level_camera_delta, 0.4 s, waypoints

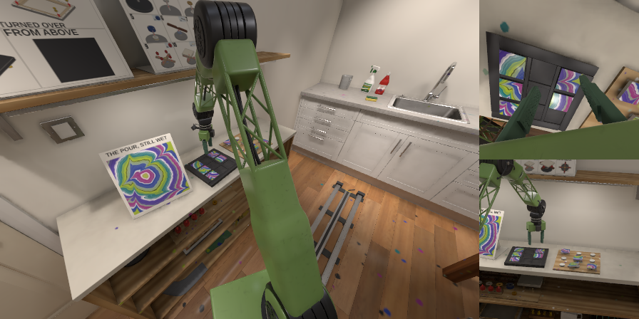R -188 559 790, 0 100 -1, 14 1 99, 72. Base. Camera 1482, 0 63 78, 100 0 0

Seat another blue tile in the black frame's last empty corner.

R562502584501436500500 B500500500
